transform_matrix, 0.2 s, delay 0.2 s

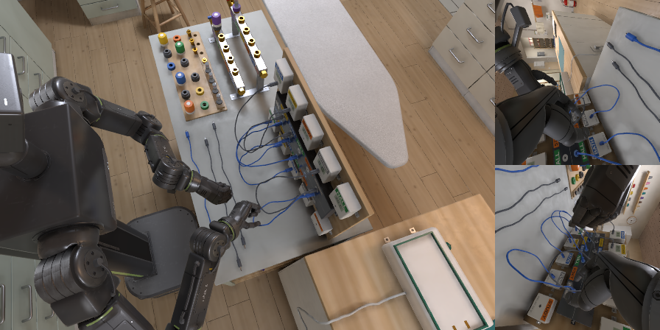R 473 -169 214, 70 -24 -67, 32 95 0, 13, tips 13 22 104, 13 57 105, 6 36 62, -8 34 55, -18 33 50. L 413 -51 183, 70 23 -68, -32 95 -1, 12, tips 12 -22 104, 13 -57 105, 5 -37 63, -8 -34 56, -18 -33 50. Base. Camera 381 -348 1046, 13 38 -92, 95 -31 0
right matrix: -0.634 0.323 0.703 0.473 0.214 0.947 -0.242 -0.169 -0.743 -0.003 -0.669 0.214; gripper: 0.013; thumb: 0.013 0.022 0.104; index: 0.013 0.057 0.105; middle: 0.006 0.036 0.062; ring: -0.008 0.034 0.055; little: -0.018 0.033 0.050
left matrix: -0.638 -0.322 0.700 0.413 -0.223 0.947 0.232 -0.051 -0.737 -0.008 -0.675 0.183; gripper: 0.012; thumb: 0.012 -0.022 0.104; index: 0.013 -0.057 0.105; middle: 0.005 -0.037 0.063; ring: -0.008 -0.034 0.056; little: -0.018 -0.033 0.050
base: 0.000 0.000 0.000

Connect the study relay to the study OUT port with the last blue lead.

right matrix: -0.544 0.586 0.601 0.435 0.393 0.811 -0.434 -0.174 -0.742 0.000 -0.671 0.177; gripper: 0.012; thumb: 0.013 0.021 0.104; index: 0.012 0.057 0.105; ring: -0.009 0.034 0.054; little: -0.017 0.033 0.049
left matrix: -0.541 -0.591 0.598 0.370 -0.396 0.807 0.438 0.045 -0.742 0.000 -0.671 0.141; gripper: 0.013; middle: 0.005 -0.037 0.062; ring: -0.008 -0.034 0.055
